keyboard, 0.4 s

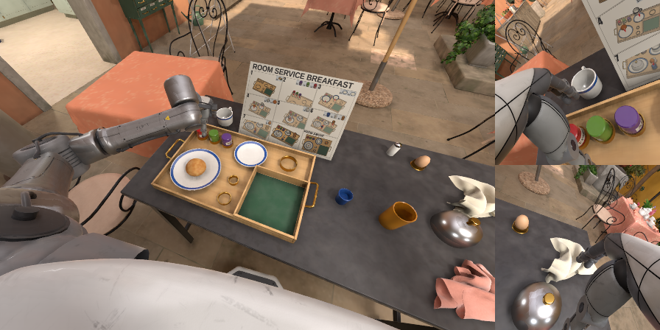R 667 451 179, 0 100 -1, 77 0 64, 104, tips 9 -10 133, 26 112 135, 7 113 135, -11 43 72. L -152 515 567, 0 100 -1, -13 -1 -99, 99, tips 9 6 134, 26 -109 135, 7 -108 135, -11 -44 71. Base. Head 14 54. Camera 1458, 0 81 58, 100 0 0

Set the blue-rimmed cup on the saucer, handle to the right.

L> d17 r2 w51 q14
